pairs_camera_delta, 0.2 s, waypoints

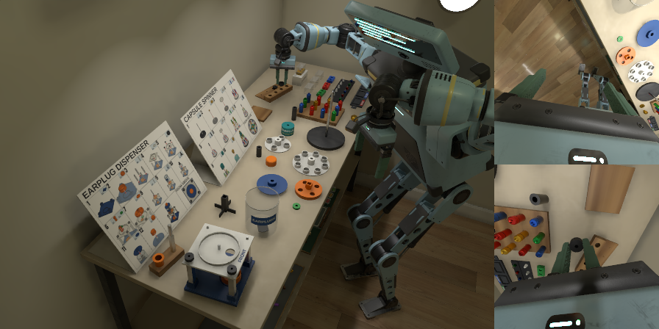R 158 -383 1902, 0 77 64, -99 -8 9, 24. L 328 -13 1114, -1 77 64, -25 -62 75, 110. Base. Camera 1048, 1 -78 -63

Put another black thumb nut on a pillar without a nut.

R: position x=+0 y=+33 z=-45 rotation rx=-0.4 ry=-7.0 rz=-5.7 grip=-9 | L: position x=+0 y=+0 z=+0 | base forward=+0 left=+0 turn_left=+0.0
